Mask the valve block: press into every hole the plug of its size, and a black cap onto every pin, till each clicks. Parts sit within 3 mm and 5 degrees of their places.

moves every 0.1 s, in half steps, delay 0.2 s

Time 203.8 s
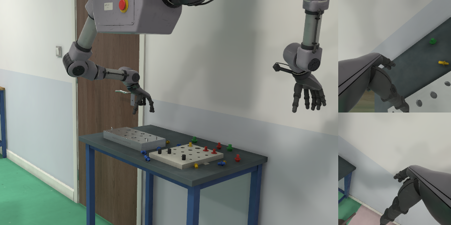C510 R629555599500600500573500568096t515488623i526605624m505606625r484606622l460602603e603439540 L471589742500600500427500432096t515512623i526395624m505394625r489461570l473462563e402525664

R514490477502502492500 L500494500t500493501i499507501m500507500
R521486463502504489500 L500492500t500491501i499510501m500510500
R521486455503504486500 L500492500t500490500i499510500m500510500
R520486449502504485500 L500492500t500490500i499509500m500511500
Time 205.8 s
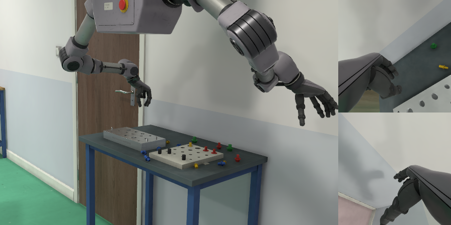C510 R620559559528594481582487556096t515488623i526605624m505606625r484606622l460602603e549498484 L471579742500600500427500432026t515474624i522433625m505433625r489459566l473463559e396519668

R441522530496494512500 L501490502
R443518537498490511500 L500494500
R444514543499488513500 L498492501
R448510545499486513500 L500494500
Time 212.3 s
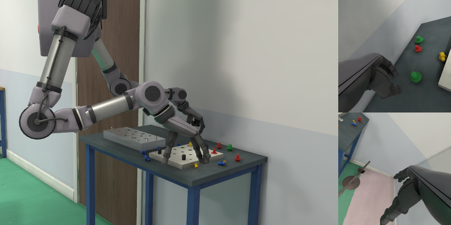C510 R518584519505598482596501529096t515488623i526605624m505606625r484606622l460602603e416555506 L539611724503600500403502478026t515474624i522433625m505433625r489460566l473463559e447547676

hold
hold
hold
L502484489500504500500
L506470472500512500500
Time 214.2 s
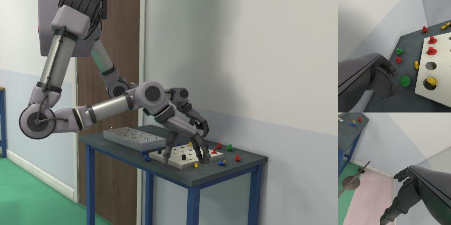C510 R518584520505598482596501529096t515488623i526605624m505606625r484606622l460602603e416555506 L542612706503600500400503504026t515474624i522433625m505433625r489460566l473463559e447551670

L501534490
L500524500
hold
hold
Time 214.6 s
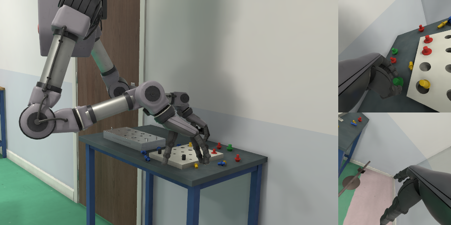C510 R518584519505598482596501529096t515488623i526605624m505606625r484606622l460602603e416555506 L542617702503600500400503504026t515474624i522433625m505433625r489460566l473463559e448551667

hold
Lt500497500i500503500m500503500
Lt500496500i500505500m500505500
Lt500496500i500505500m500505500
Lt500496500i500505500m500505500
Lt500496500i500505500m500505500
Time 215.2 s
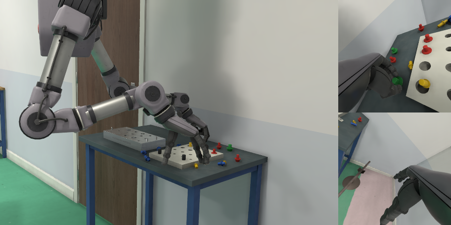C510 R518584519505598482596501529096t515488623i526605624m505606625r484606622l460602603e416555506 L542617702503600500400503504020t515471624i522436625m505436625r489460566l473463559e448551667

Li500505500m500505500
Lt500496500i499505500m500505500
Lt500501500m500501500
Lt501490497i500505498m500504498r500499499
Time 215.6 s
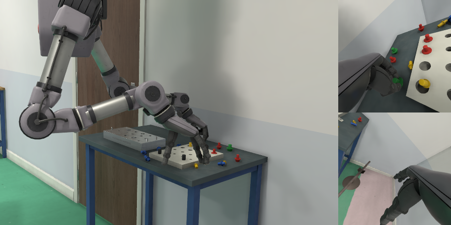C510 R518584519505598482596501529096t515488623i526605624m505606625r484606622l460602603e416555506 L542617702503600500400503504011t515468624i521442626m505442626r489460566l473463559e448551667

Lt502479492i499509496m500509495r500500497l500500498
Lt502478492
Lt502481493r500500497l500500497
L497488499500502500500i499510496m500509495r500500497
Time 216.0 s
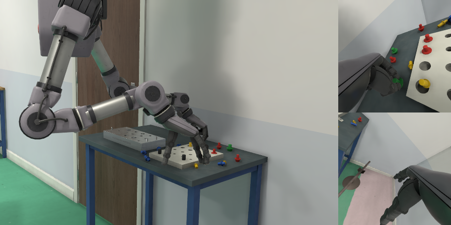C510 R518584519505598482596501529096t515488623i526605624m505606625r484606622l460602603e416555506 L542617702503600500400503504008t515466624i521444625m505443625r489460564l473463558e448551667

L490468499500506500500r500500497l500500498
L472448501500516500500m500509496r500500497l500500498
L449440502500528500500t502480493m500510496r500499497l500500498
L424446504500542500500t502477491i499511495m500511495r500499497l500499498
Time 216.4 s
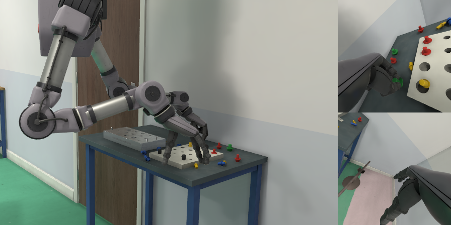C510 R518584519505598482596501529096t515488623i526605624m505606625r484606622l460602603e416555506 L541613702503600500400503506007t515466624i521444625m505443625r489460561l473463555e444552669

L406466501498554501500t503474490i499513495m500512494l500499498
L393482500498562501500t503473489m500513494r500499498
L386490499498564501500m500513493l500499499
L384496501497566502500t503474489i499514494r500499499l500499499
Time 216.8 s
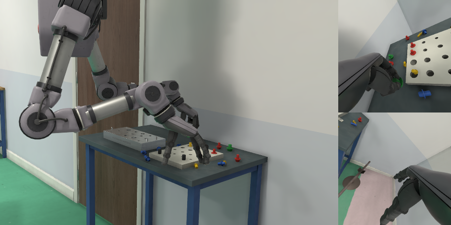C510 R518584519505598482596501529096t515488623i526605624m505606625r484606622l460602603e416555506 L525604702503600500407503537007t515465624i521444625m505443625r488459557l473462553e427550681

L384500501497566502500
L387500501497566499500
L387500501497564499500r500499500l500499499
L388500500497564502500
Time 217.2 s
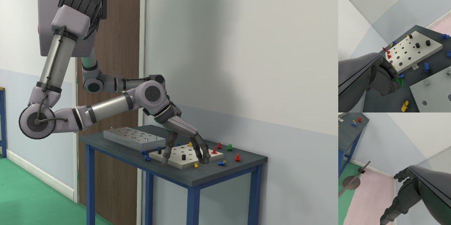C510 R518584519505598482596501529096t515488623i526605624m505606625r484606622l460602603e416555506 L501603702502600499434502575007t515465624i521444625m505443625r488458556l472461551e411542694

L388500500497564502500
L391500501498562501500
L398500501498556501500
L417506501498548501500
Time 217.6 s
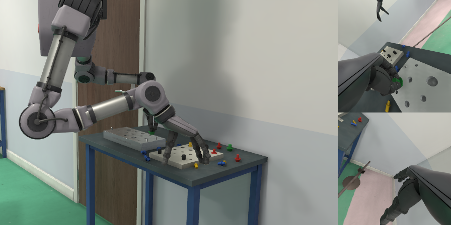C510 R518584519505598482596501529096t515488623i526605624m505606625r484606622l460602603e416555506 L478603702501600498473503596007t515465624i521444625m505443625r488457556l472460551e401532702

L446516501498532501500
L472518501498516501500
L487512499t503477491i499512495m500512494
L496504500501502502500t502482493i499509496m500510495
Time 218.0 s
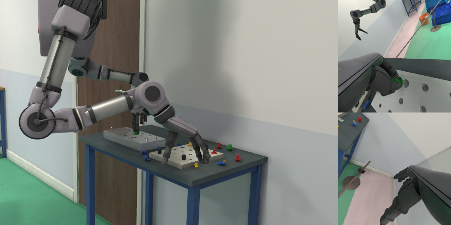C510 R518584519505598482596501529096t515488623i526605624m505606625r484606622l460602603e416555506 L464605703501600497502503600007t515465624i521444625m505443625r488457556l472460551e397530703

hold
hold
hold
hold
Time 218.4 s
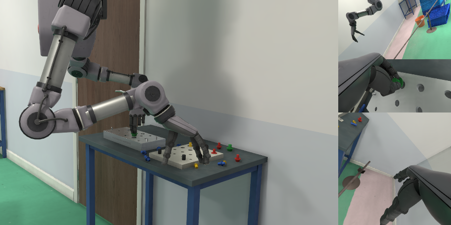C510 R518584519505598482596501529096t515488623i526605624m505606625r484606622l460602603e416555506 L463606702500600497503503600007t515466624i521444625m505443625r488457556l472460551e397530703

hold
L500504500
L498508501
L497510499499500498500
L499510498
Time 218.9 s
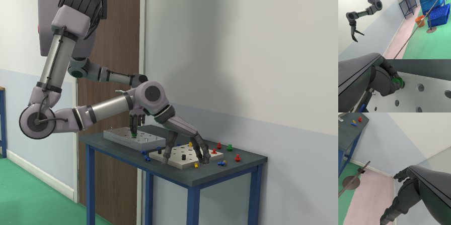C510 R518584519505598482596501529096t515488623i526605624m505606625r484606622l460602603e416555506 L463607703500600497503503600007t515466624i521444625m505443625r488457556l472460551e397531703

L500512500
L500512500
hold
L500502500
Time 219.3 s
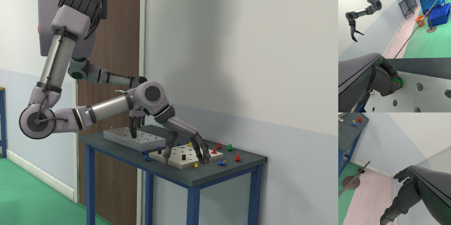C510 R518584519505598482596501529096t515488623i526605624m505606625r484606622l460602603e416555506 L463609702501600497503503600007t515466624i521444625m505443625r488457556l472460551e397532701

hold
hold
L500510500
L500520500
L501524497
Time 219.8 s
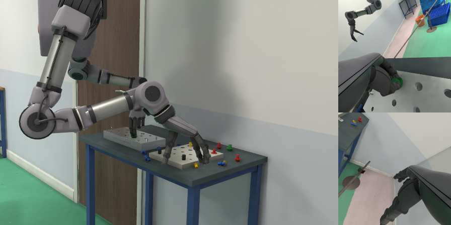C510 R518584519505598482596501529096t515488623i526605624m505606625r484606622l460602603e416555506 L463609703501600497503503600007t515466624i521444625m505443625r488457556l472460551e397533700

L498524497t502480493i499510497
L497524495t502478492i499512496m500511495
Lt502476490i499514495m500513494
L498516497t503474489
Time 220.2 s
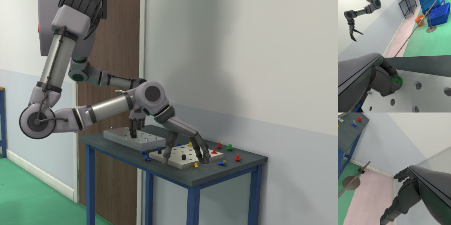C510 R518584520505598482596501529096t515488623i526605624m505606625r484606622l460602603e416555506 L463611703501600497504503600007t516465623i521443625m505443625r488457556l472460551e398535699

L498508497
L499498498
L500492500
L502492499t502477491i499512496m500511495
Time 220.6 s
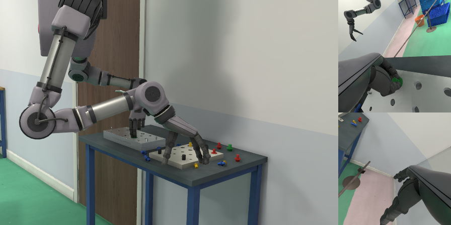C510 R518584519505598482596501529096t515488623i526605624m505606625r484606622l460602603e416556506 L463611703500600497504503600007t515465624i521444625m505443625r488457556l472460551e398534700

Lt503475490i499513495m500512494
Lt503473488i499513494m500513493
hold
Lt502479492i499510496m500510495
Lt501493498i500503499m500503499
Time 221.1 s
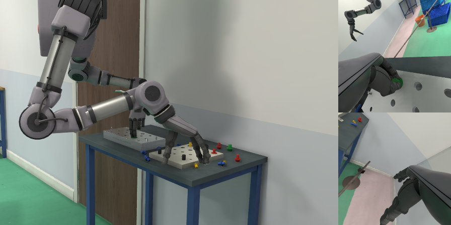C510 R518584519505598482596501529096t515488623i526605624m505606625r484606622l460602603e416555506 L463610702501600497503503600009t516467624i521444625m505443626r488457556l472460551e398534700

L501496502t500501500i500500501m500499500
L501498502i500499500
Lm500499500
Lt500500499i500499499
L500494500t500503500i500497500m500497500
L502478496500498500500t500507500i501491500m500492499r500501503l500501502
L509462487500494500500t500509500i501489499m500491499r500501505l500501504
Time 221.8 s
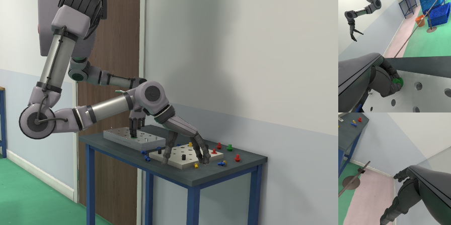C510 R518584519505598482596501529096t515488623i526605624m505606625r484606622l460602603e416555506 L463610702501600497503503600013t515469624i522441625m505441626r488457556l472460551e398533700

L527464461498482501500t500505500i501493500r500501505l500501505
L545476433496468500500t500501500r500501505l500501505
L558490413496460500500r500501504l500501504
L563498405497456499500r500501504l500501503
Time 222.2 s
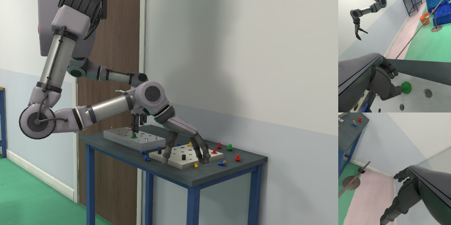C510 R518584519505598482596501529096t515488623i526605624m505606625r484606622l460602603e416555506 L468603695501600496491504600029t515476624i522431625m505432625r488459562l473461556e395531702

L566500403496454498500
L568500402496454498500
L566500403496456498500l500500501
L566502406498456497500
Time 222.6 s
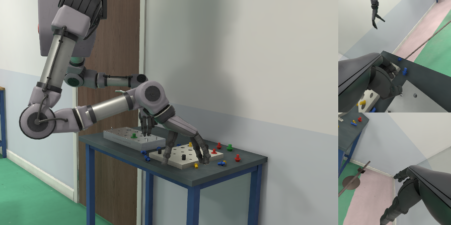C510 R518584519505598482596501529096t515488623i526605624m505606625r484606622l460602603e416555506 L481603675502600494460506591029t516475624i522431626m505432625r489460566l473462559e395544688

L561508414499458498500
L551516424499464498500
L533526451499478498500
L514534477
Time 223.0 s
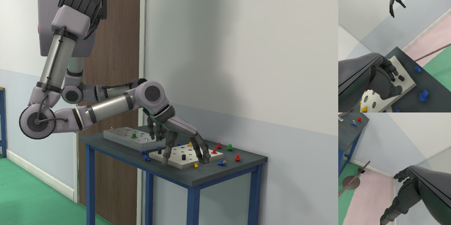C510 R518584519505598481596501529096t515488623i526605624m505606625r484606622l460602603e416555507 L494604657505600494435508576029t516475624i522431626m505432625r489460566l473462560e400558661

L503524498502498499500
hold
L500502500500500500500
hold
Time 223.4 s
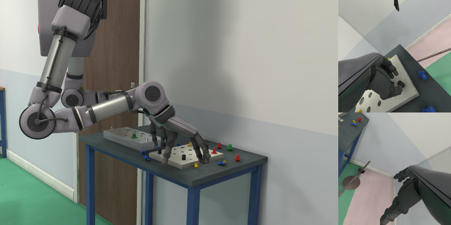C510 R518584519505598482596501529096t515488623i526605624m505606625r484606622l460602603e416555506 L496609654506600494432509573029t516475624i522431626m505432625r489460566l473462560e402560654

hold
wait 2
L499510498
L497522499
L498528501
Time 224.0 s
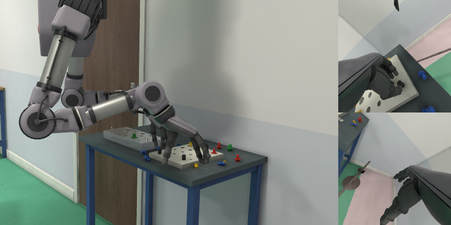C510 R518584519505598482596501529096t515488623i526605624m505606625r484606622l460602603e416555506 L496609654506600494432509573029t516475624i522431626m505432625r489460566l473462560e402560654

L500524500
L500516500
L500506500
hold
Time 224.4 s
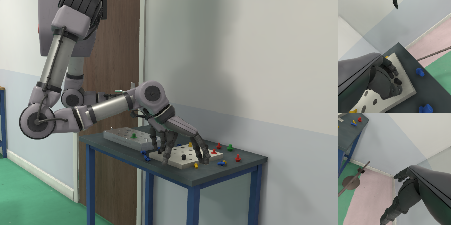C510 R518584519505598482596501529096t515488623i526605624m505606625r484606622l460602603e416555506 L496614654506600494432509573029t516475624i522431626m505432625r489460566l473462560e402560653

hold
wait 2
Lt499498501i500504500m500503501
Lt499496501i499506500m500504501
Lt500495500i499506500m500505500
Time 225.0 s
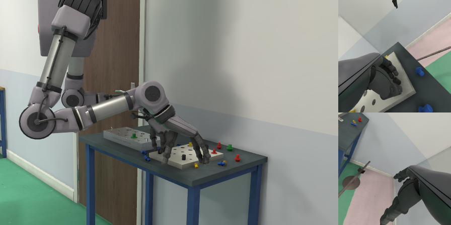C510 R518584519505598482596501529096t515488623i526605624m505606625r484606622l460602603e416555506 L496615654506600494432508573028t516475624i522431626m505432625r489460566l473462560e402560653

Lt500494500i499506500m500506500
Lt500494500i499506500m500506500
Lt500495500i499506500m500505500
Lt500494500i499507500m500506500
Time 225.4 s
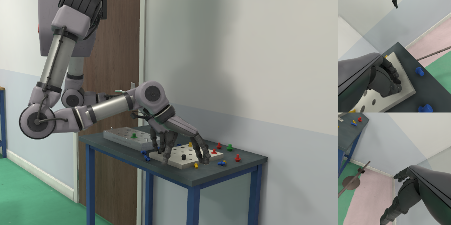C510 R518584519505598482596501529096t515488623i526605624m505606625r484606622l460602603e416555506 L496615654506600494432508573015t515469625i522439626m505438626r489460566l473462560e402560653

Lt500499499i500502499m500504499
Lt501488496i500506497m500505497r500500499l500500499
Lt503477491i499510495m500509495r500500497l500500497
Lt504469487i499514494m500512493
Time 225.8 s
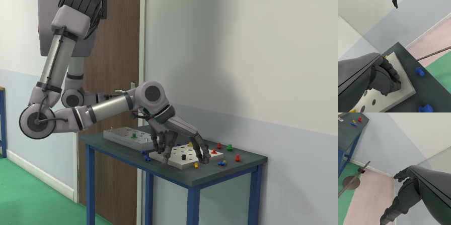C510 R518584519505598482596501529096t515488623i526605624m505606625r484606622l460602603e416555506 L496615654506600494432509573010t515468625i521443626m505443626r489460566l473462560e402560653

Lt503472488r500500497l500500497
L499490503m500513493r500500497l500500498
L495472508500498500500l500500498
L487462527500494500500r500500497l500500498
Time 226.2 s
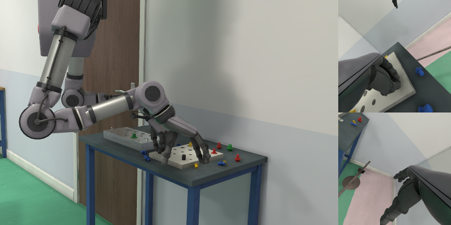C510 R518584519505598482596501529096t515488623i526605624m505606625r484606622l460602603e416555506 L496614654506600494432509573006t515464624i521444625m505442625r489459562l473462556e402560654

L472464556500486500500
L458472584500480500500r500499497l500499498
L450476596500478500500
L452478595500478500500
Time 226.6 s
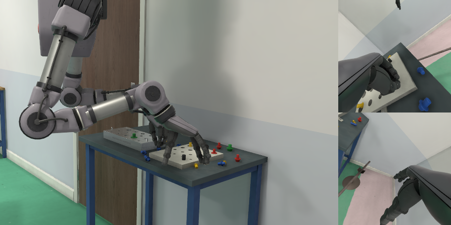C510 R518584519505598482596501529096t515488623i526605624m505606625r484606622l460602603e416555506 L492607662506600495427508568006t515464624i521444625m505442625r488459559l473462554e393554668

L454478591500478500500r500499498l500499498
L464486573499482498500
L476500548499488498500
L487510525500494500500
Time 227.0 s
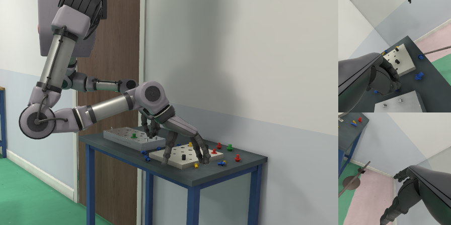C510 R518584520505598482596501529096t515488623i526605624m505606625r484606622l460602603e416555506 L481603683507600495417508555006t515464624i521444625m505442625r488458556l472461551e382534693

hold
hold
L500500500
hold
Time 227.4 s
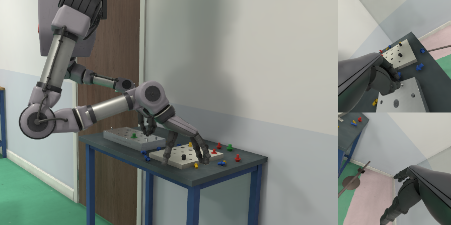C510 R518584519505598482596501529096t515488623i526605624m505606625r484606622l460602603e416555506 L480604686507600496416508553006t515464624i521444625m505442625r488458556l472461551e381531695

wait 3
L498506497
L497510495
L500512496
L500510500
